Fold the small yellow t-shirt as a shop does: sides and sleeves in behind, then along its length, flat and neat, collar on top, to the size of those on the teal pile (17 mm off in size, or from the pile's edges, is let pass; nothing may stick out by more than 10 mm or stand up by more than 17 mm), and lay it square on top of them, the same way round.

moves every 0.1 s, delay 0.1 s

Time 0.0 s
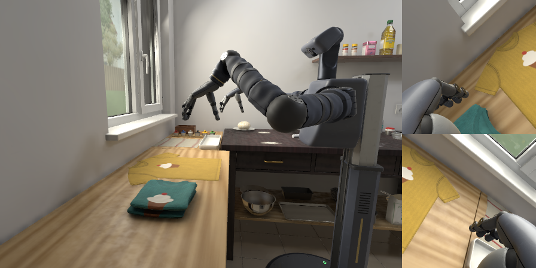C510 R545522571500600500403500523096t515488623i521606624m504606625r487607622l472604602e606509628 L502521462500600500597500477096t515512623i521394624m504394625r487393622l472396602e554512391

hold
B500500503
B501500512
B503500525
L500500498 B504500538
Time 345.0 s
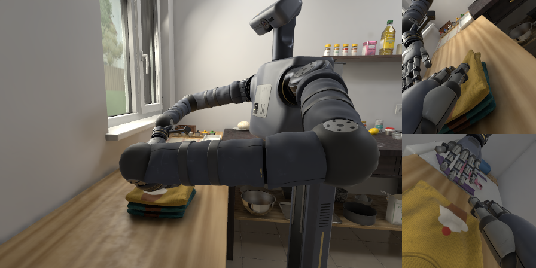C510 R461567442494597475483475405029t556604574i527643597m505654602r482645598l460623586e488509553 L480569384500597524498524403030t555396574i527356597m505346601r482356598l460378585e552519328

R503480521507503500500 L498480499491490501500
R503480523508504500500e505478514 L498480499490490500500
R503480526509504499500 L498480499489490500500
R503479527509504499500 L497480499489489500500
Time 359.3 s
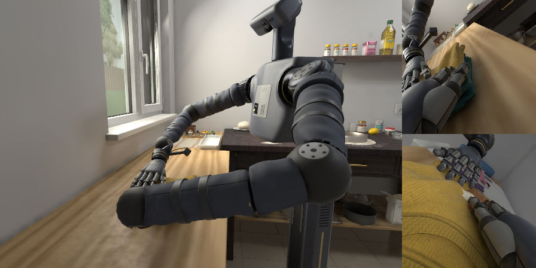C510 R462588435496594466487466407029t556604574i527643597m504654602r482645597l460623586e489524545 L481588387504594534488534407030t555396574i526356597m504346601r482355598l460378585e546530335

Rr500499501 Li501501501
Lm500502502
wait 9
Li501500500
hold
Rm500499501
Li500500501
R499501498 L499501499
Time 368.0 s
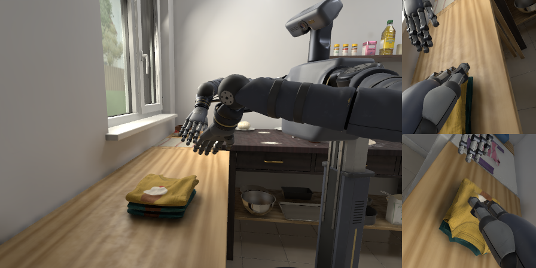C510 R500546475495600506470504405028t556604574i527643597m504651606r482645597l460623586e530488571 L515549396496600495526496403029t555396574i527356597m505347602r482355598l460378585e585509331

R497503501497499501500 L502502505501496500500
R495504502495499501500 L502503506501494500500
R494505502494499501500 L503504509501492500500
R492506502493499502500 L504505512502490501500
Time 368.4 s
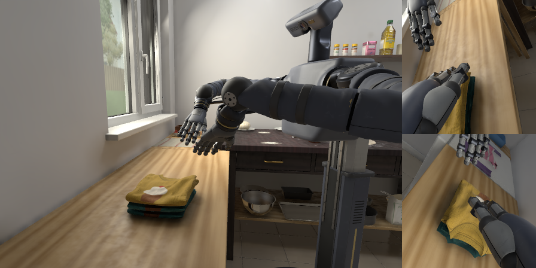C510 R498548475493600499471498404028t556604574i527643597m504651606r482645597l460623586e532491573 L516550399497600496534498406029t555396574i527356597m505347602r482355598l460378585e586510331

R490508502492498502500 L505506514502488501500
R489510502491498502500 L505507515503486500500
R488511502490498502500 L505508517503485501500
R488511503489497502500 L506508517502485501500
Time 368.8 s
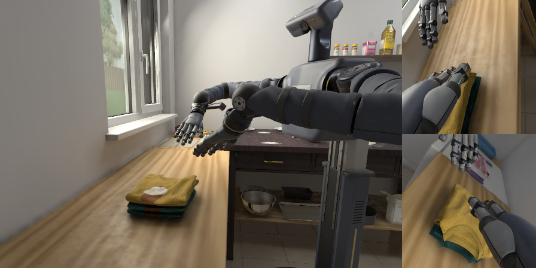C510 R493552475491599486474484405028t556604574i527643597m504651606r482645597l460623586e535496577 L518553405496600499552501415029t555396574i527356597m505347602r482355598l460378585e588511331

R488510503489497502500 L506507517502485501500
R488510503490498501500 L506507517503485501500
R488511502490498501500 L506508517503486502500
R488511502490497502500 L506508517502486502500
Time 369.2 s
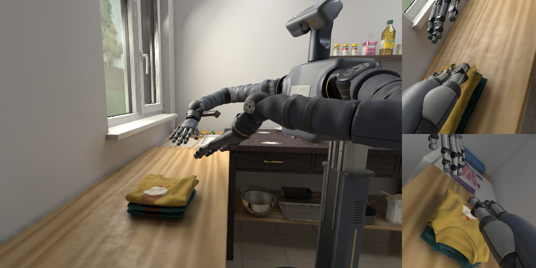C510 R488556476489595471478469408028t556604574i527643597m504651606r482645597l460623586e537504578 L520556413494600502569505428029t555396574i527356597m505347602r482355598l460378585e589514331

R488511502490497502500 L506507517502485501500
R488511503489498502500 L505507517502485502500
R489511502489498501500 L505508517502485502500
R488511502490497501500 L506508517502485502500
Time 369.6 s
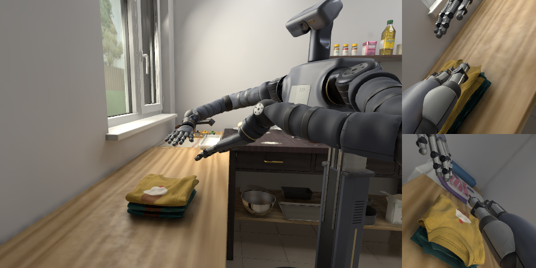C510 R483561476489589455482454413028t556604574i527643597m504651606r482645597l460623586e540515578 L523560420491600503583509445029t555396574i527356597m505347602r482355598l460378585e585520334

R488511502490497502500 L506508517502485502500
R488511502490497502500 L505508517502485502500e485522515
R488511503490498501500 L505507517501485502500
R488511502490498501500 L506507517501486503500
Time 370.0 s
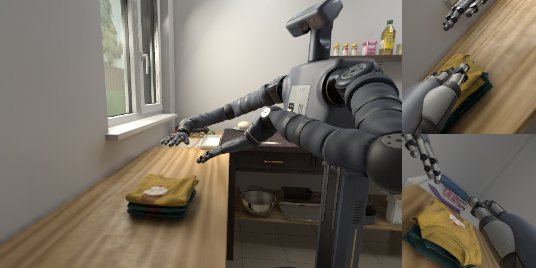C510 R477565477489581442487441420028t556604574i527643597m504651606r482645597l460623586e542527574 L525563428487599504593513466029t555396574i527356597m505347602r482355598l460378585e579530341

R489510501491498501500e503527484 L505506516501487503500
R491509501492498501500e503524484 L505506513501489502500
R493507501494498501500e501517487 L504505510501491501500
R494505501495499500500e500513489 L503504508500493501500
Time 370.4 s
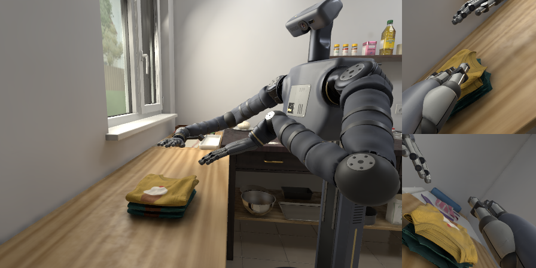C510 R473569477490573432490432428028t556604574i527643597m504651606r482645597l460623586e543537568 L527565433484599503597517483029t555396574i527356597m505347602r482355598l460378585e575539349

R496504501497499500500e501511491 L502502505500496501500
R498502500e501508494 L501501503500498500500
Re501503498 L501501501500499500500
R500500499500500500500 L500500500
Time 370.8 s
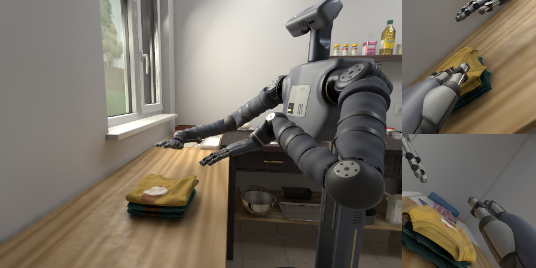C510 R472570477491571430491430430028t556604574i527643597m504651606r482645597l460623586e543540565 L527566435483598503598517487029t555396574i527356597m505347602r482355598l460378585e574542352

R500500500
hold
hold
L500502501
L500505501500501501500
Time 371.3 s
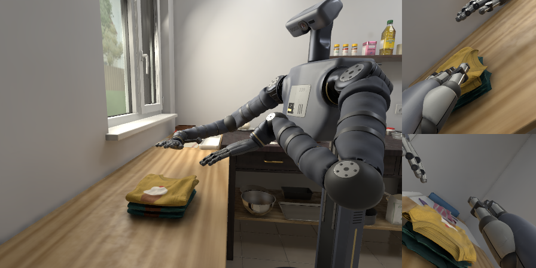C510 R472570477491571430491429430028t556604574i527643597m504651606r482645597l460623586e543540565 L527566435483598502598517487029t555396574i527356597m505347602r482355598l460378585e574542353

L501511501500503501500
L501515501500504501500
L501517501500504502500
L500518501500504503500
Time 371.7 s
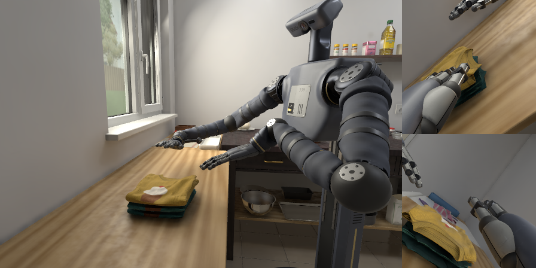C510 R472570477491571430491429430028t556604574i527643597m504651606r482645597l460623586e543540565 L527572436481598503596520482029t555396574i527356597m505347602r482355598l460378585e577543351

L501519502501504502500
L501519502501504502500
L501519502501504502500
L500519501501504502500e508499496
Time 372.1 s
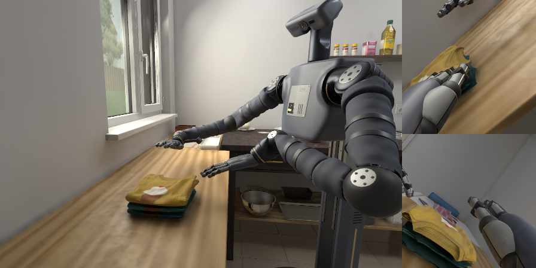C510 R472570477491571430491429430028t556604574i527643597m504651606r482645597l460623586e543540565 L528580437478597505594523477029t555396574i527356597m505347602r482355598l460378585e583545349

L501518501501504502500
L500516501500504502500
L500512502500503502500
L500507501
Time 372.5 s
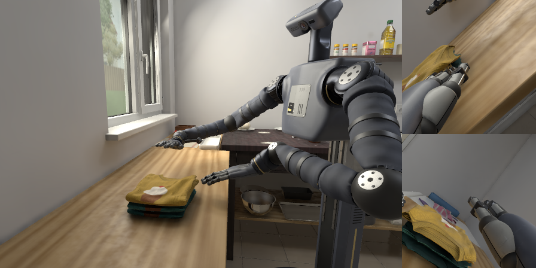C510 R472570477491571430491429430028t556604574i527643597m504651606r482645597l460623586e543540565 L527587437475597507592526471029t555396574i527356597m505347602r482355598l460378585e585545348

L500503500501501500500
L500501500
L500500500500500500500
hold
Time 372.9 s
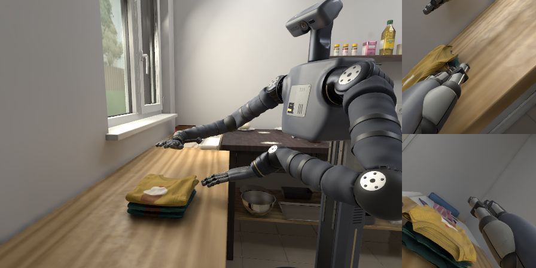C510 R472570477491571430491429430028t556604574i527643597m504651606r482645597l460623586e543540565 L528588437475597508592526471029t555396574i527356597m505347602r482355598l460378585e586545348

hold
L499500500
L498500500
L497500500
L496501500
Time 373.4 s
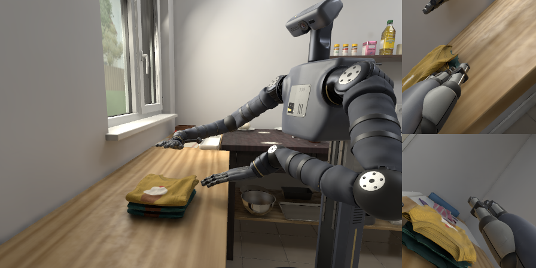C510 R472570477491571430491429430028t556604574i527643597m504651606r482645597l460623586e543540565 L527588437475597508592526471029t555396574i527356597m505347602r482355598l460378585e585545348

L495501501
L495500501
L495500501
L495500500
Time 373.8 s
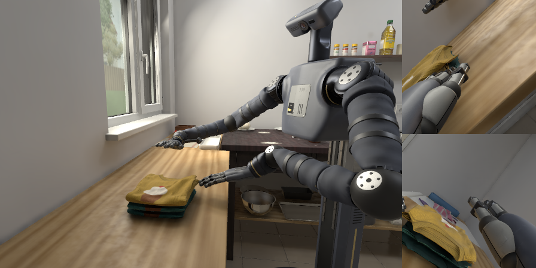C510 R472570477491571430491429430028t556604574i527643597m504651606r482645597l460623586e543540565 L525588438475597508592526471029t555396574i527356597m505347602r482355598l460378585e584545349

L495500500
L496500501
L496500501
L496500500
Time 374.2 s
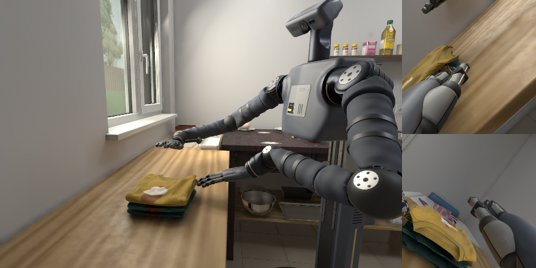C510 R472570477491571430491429430028t556604574i527643597m504651606r482645597l460623586e543540565 L523588438475597508592526471029t555396574i527356597m505347602r482355598l460378585e583545350

hold
L499500500
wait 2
L499499500
L498499500
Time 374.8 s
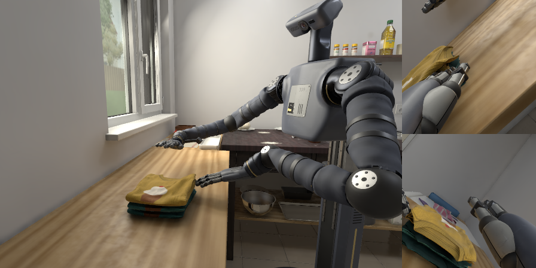C510 R472570477491571430491429430028t556604574i527643597m504651606r482645597l460623586e543540565 L522588438475597508592526471029t555396574i527356597m505347602r482355598l460378585e583545350

L498499500
L498500501
hold
hold
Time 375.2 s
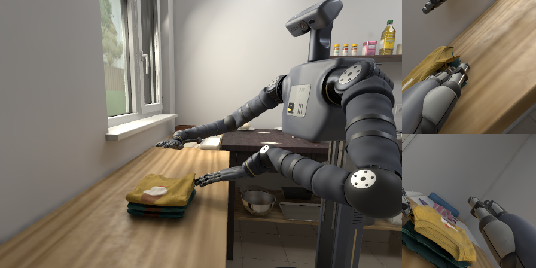C510 R472570477491571430491429430028t556604574i527643597m504651606r482645597l460623586e543540565 L521588438475597508592526471029t555396574i527356597m505347602r482355598l460378585e582545350

L500499500
Lm500499500
L501500500
L502500499
L504500499
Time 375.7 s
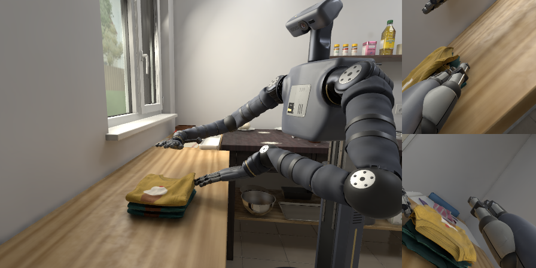C510 R472570477491571430491429430028t556604574i527643597m504651606r482645597l460623586e543540565 L521588438475597508592526471030t555396574i527356597m505346602r482355598l460378585e582545350

L505500499
L506500499
L507500499
L507500499
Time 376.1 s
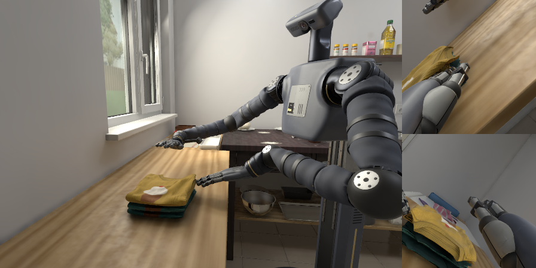C510 R472570477491571430491429430028t556604574i527643597m504651606r482645597l460623586e543540565 L524588438475597508592526471030t555396574i527356597m505346602r482355598l460378585e584545349

L506499499
L506499500e500498498
L506500500
L504500500
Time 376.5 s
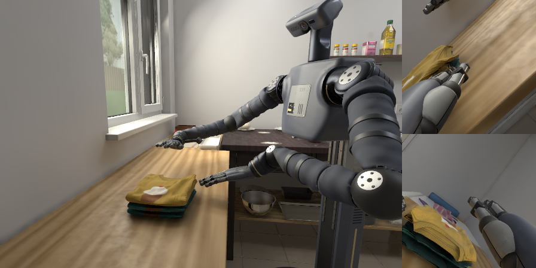C510 R472570477491571430491429430028t556604574i527643597m504651606r482645597l460623586e543540565 L526588437475597508592526471030t555396574i527356597m505346602r482355598l460378585e585545348

L503500500
hold
hold
hold
L500498499
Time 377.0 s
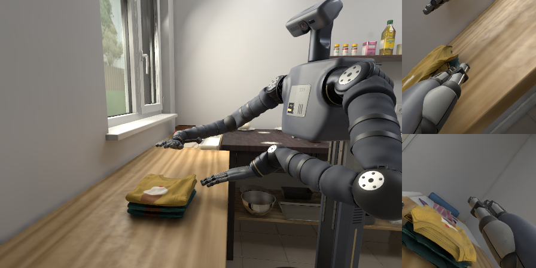C510 R472570477491571430491429430028t556604574i527643597m504651606r482645597l460623586e543540565 L527588437475597508592526471030t555396574i527356597m505346602r482355598l460378585e585545348

L500497499
L500494499500501500500
L499491498500502501500
L498489496500503501500
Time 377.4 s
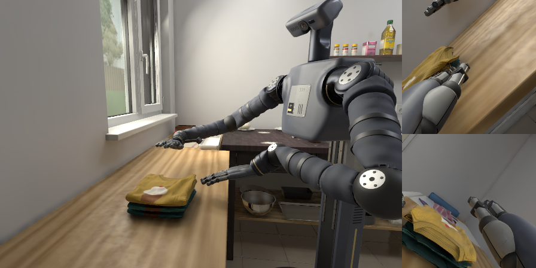C510 R472570477491571430491429430028t556604574i527643597m504651606r482645597l460623586e543540565 L527585437475596508592526470030t555396574i527356597m505346602r482355598l460378585e585543347

L497488495500505501500
L494489493501507502500
L489492491502510503500
L481495488503513505500
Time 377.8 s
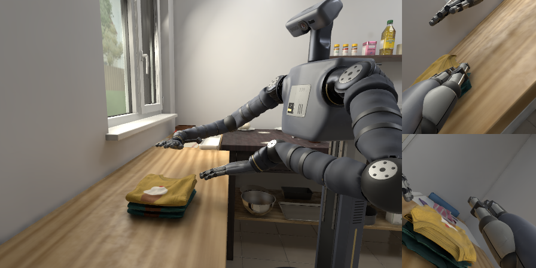C510 R472570477491571430491429430028t556604574i527643597m504651606r482645597l460623586e543540565 L524581434473596512587529460030t555396574i527356597m505346602r482355598l460378585e586537342

L475496486503515506500
L474498487503515505500
L475500489504513504500
L476504491504511504500
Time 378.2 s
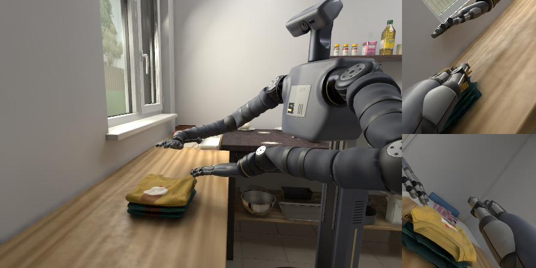C510 R472570477491571430491429430028t556604574i527643597m504651606r482645597l460623586e543540565 L513580429470593523574538445030t555396574i527356597m505346602r482355598l460378585e586527337

L478507492503509504500
L484508495502506503500
L491509498501503501500
L496510499
